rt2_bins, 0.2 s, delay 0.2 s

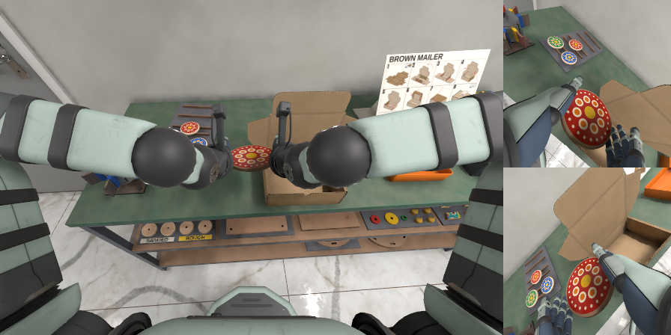R 453 -4 1033, 48 79 -38, 52 -61 -60, 25, tips 47 87 62, 22 120 82, 3 129 85, -15 121 82. L 451 6 1028, 48 -79 -38, -50 -61 61, 25, tips 47 -87 63, 22 -121 81, 3 -129 85, -15 -121 83. Base. Head 0 52. Camera 129 0 1376, 61 0 -79, 0 -100 0

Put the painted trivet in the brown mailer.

0 128 128 128 128 128 128 185 128 128 128 128 128 128 129 127 127 128 128 128 128 128 128 128 128 128 184 128 128 128 128 128 128 128 128 128 128 128 128 128 125 128 128 128
